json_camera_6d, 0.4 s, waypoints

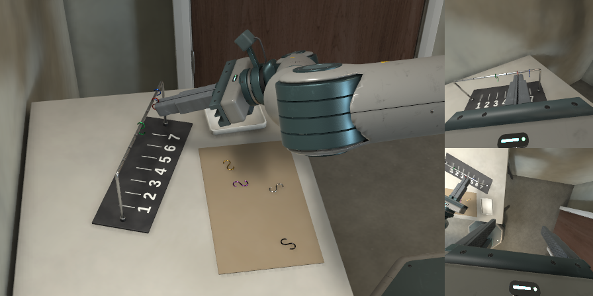R -26 -466 1377, 1 75 67, -13 -66 74, 128. L -103 -73 1319, -88 17 43, 23 -65 72, 1. Camera 927, -1 -74 -67
{"right": {"position": [-0.026, -0.466, 1.377], "rotation": [-0.991, 0.096, -0.090, -0.131, -0.660, 0.740], "gripper": 0.128}, "left": {"position": [-0.103, -0.073, 1.319], "rotation": [-0.405, -0.739, -0.538, 0.230, -0.652, 0.723], "gripper": 0.001}}

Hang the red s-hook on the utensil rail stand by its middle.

{"right": {"position": [-0.025, -0.466, 1.377], "rotation": [-0.991, 0.095, -0.091, -0.131, -0.660, 0.739], "gripper": 0.128}, "left": {"position": [-0.109, -0.072, 1.323], "rotation": [-0.406, -0.739, -0.538, 0.231, -0.652, 0.722], "gripper": 0.000}}
